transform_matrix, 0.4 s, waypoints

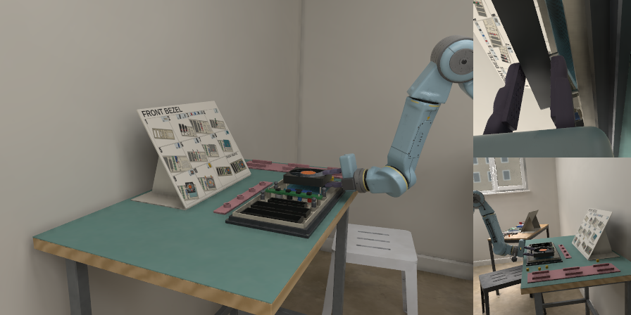R 629 53 40, 95 -19 -23, -23 3 -97, 26. Base. Camera 363 1166 352, 45 -87 -21, -89 -46 0
matrix: -0.190 -0.231 0.954 0.629 -0.982 0.028 -0.188 0.053 0.017 -0.973 -0.232 0.040; gripper: 0.026
base: 0.000 0.000 0.000

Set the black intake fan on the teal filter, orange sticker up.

matrix: -0.190 -0.236 0.953 0.630 -0.982 0.027 -0.189 0.054 0.019 -0.971 -0.237 0.040; gripper: 0.044
